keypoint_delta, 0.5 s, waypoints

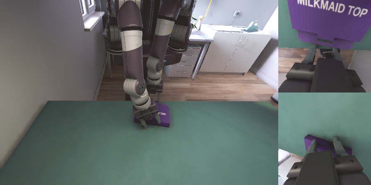R 90 488 369, 39 92 0, -91 38 -18, 55. L 110 500 540, 8 100 -1, -99 8 14, 54. Base. Camera 516, 4 64 76, 100 -6 0

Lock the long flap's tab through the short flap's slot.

R501504502495503500503499502 L502486492493498494486505502 B500500500
